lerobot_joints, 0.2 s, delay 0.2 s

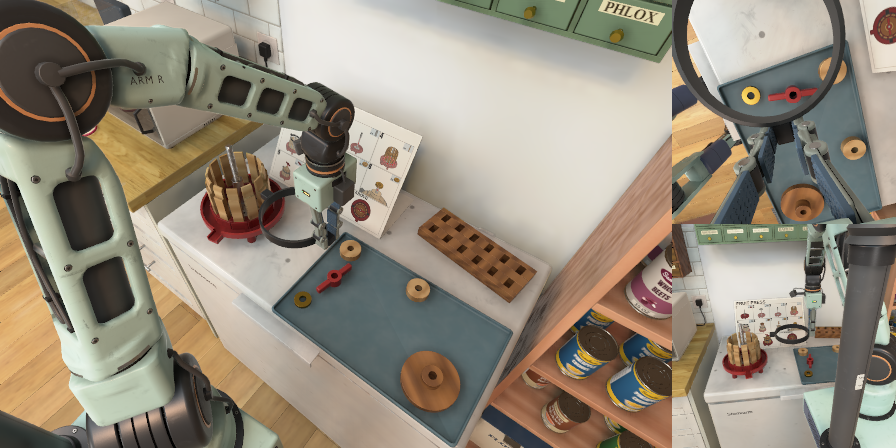R joints -51 21 -56 116 21 54 85, 437 20 202, 0 -1 -100, 98 -19 0, 20. Torso joints 408. Base. Camera 27 -236 815, 55 32 -77, 51 -86 1
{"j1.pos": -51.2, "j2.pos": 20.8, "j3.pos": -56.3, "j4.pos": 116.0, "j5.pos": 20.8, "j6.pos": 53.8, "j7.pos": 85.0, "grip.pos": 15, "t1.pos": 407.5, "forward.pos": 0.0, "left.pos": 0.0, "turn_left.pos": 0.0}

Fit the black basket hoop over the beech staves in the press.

{"j1.pos": -58.7, "j2.pos": 22.7, "j3.pos": -54.6, "j4.pos": 101.9, "j5.pos": 20.1, "j6.pos": 65.4, "j7.pos": 90.4, "grip.pos": 0, "t1.pos": 407.1, "forward.pos": -0.1, "left.pos": 0.2, "turn_left.pos": 0.0}
